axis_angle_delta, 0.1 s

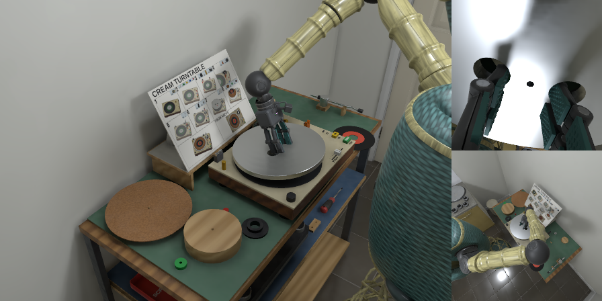R 581 -135 166, -42 -4 -91, 5 -100 3, 47. Base. Camera -1 925 1042, 49 -63 -60, -80 -61 -1

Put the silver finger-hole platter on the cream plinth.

position: 0.0 0.0 0.4; rotation: 0.04 0.12 0.99 0.5; gripper: 3.8
base: 0.0 0.0 0.0
